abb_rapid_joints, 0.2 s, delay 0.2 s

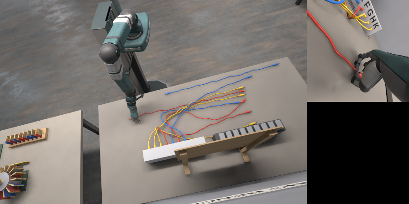R joints 94 71 112 -43 -26, 24 -475 818, -27 -8 -96, 28 -96 0, 0, tips 19 35 106, 24 50 106, 7 43 67. Torso joints 817. Base. Camera 426 -895 2004, -20 42 -89, 98 8 -18
MoveAbsJ [94.1,70.7,111.8,-42.7,-25.9], vmax, fine, tool0;
g_MoveTo 0.0;
Set_thumb [18.9,34.9,105.9];
Set_index [24.0,49.7,106.4];
Set_middle [6.7,43.4,66.6];
Set_torso [817.2];
Set_base [0.0,0.0,0.0];

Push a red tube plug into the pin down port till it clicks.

MoveAbsJ [94.3,70.9,111.7,-42.3,-26.4], vmax, fine, tool0;
Set_thumb [20.0,52.9,95.9];
Set_index [22.0,37.7,98.4];
Set_middle [6.7,44.4,63.6];
